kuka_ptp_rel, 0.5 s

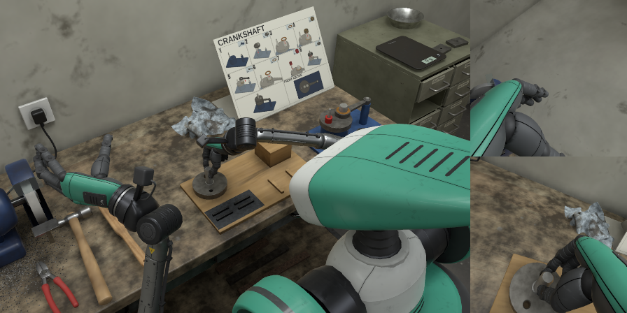R joints 79 30 -64 97 41 -83 79, 606 -40 77, 7 26 -96, 97 -26 0, 5, tips 14 33 124, 16 61 126, 7 45 63, -10 41 57, -21 38 54. L joints 43 33 3 140 -2 -78 117, 508 304 422, 94 -31 17, -29 -95 -11, 96, tips 15 12 123, 21 -106 124, 4 -106 125, -13 -107 122, -28 -104 102. Torso joints 218. Base. Camera -171 461 938, 60 -46 -66, -63 -77 -3

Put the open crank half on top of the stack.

R: PTP_REL {A1 4.07, A2 1.14, A3 4.12, A4 1.44, A5 3.39, A6 -7.45, A7 0.31}
R: GRIP(0.0)
L: PTP_REL {A1 0.06, A2 -0.02, A3 -0.15, A4 0.02, A5 -0.11, A6 -0.06, A7 0.03}
